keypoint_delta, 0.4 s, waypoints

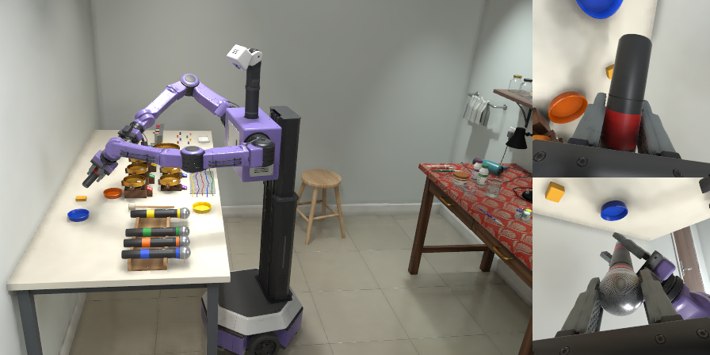R -615 786 2053, -44 48 -76, 87 0 -50, 47. L -688 868 1956, -57 75 33, -78 -62 6, 38. Base. Camera 1025, 2 39 92, 100 -6 0

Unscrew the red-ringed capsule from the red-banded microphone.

R501499501508495493493506509 L500500498529523498470475503 B500500500
